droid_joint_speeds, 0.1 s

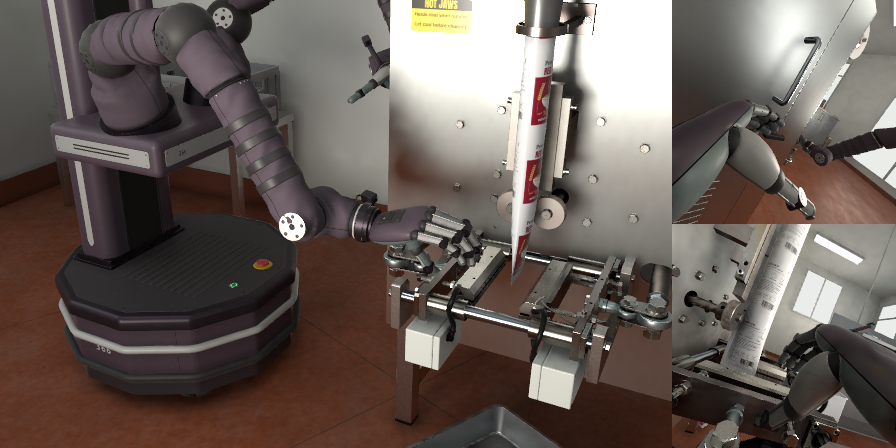R joints 17 66 -9 75 147 51 -158, 831 -241 544, 72 23 -65, 69 -12 71, 76, tips 20 -12 139, 21 79 141, 4 79 141, -12 80 136, -27 83 121. L joints 23 35 -7 113 87 76 -91, 492 136 701, -3 -97 -25, -94 11 -31, 114, tips 15 24 137, 21 -109 141, 4 -109 141, -13 -110 136, -28 -111 118. Torso joints 246. Camera 1182 -1252 1078, -46 79 -40, 87 49 -2

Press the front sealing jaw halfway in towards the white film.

[-0.01, 0.07, -0.01, -0.16, -0.02, -0.06, 0.06, 0.45, -0.005, 0.030, -0.003, 0.000, 0.000, 0.000, 0.000, 0.000, 0.000, 0.000, 0.000, 0.000, 0.000, 0.000, 0.000, 0.00, 0.00, 0.00, 0.00, 0.00, 0.00, 0.00, 0.00, 0.000, 0.000, 0.000, 0.000, 0.000, 0.000, 0.000, 0.000, 0.000, 0.000, 0.000, 0.000, 0.000, 0.000, 0.000, 0.000]
